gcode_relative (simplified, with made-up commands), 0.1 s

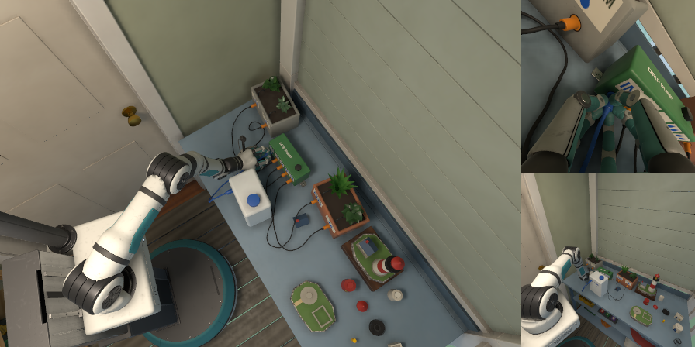R 660 391 33, 85 17 -50, 13 -98 -12, 10, tips 0 -13 146, 15 -4 145, 8 10 146, -7 12 146, -13 -4 145. Base. Camera 507 -165 1474, 7 32 -95, 95 -32 -4

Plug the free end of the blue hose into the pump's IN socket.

G91 G1 X1.8 Y-0.1 Z0.1 A-1.8 B-0.7 C0.0 S19.1
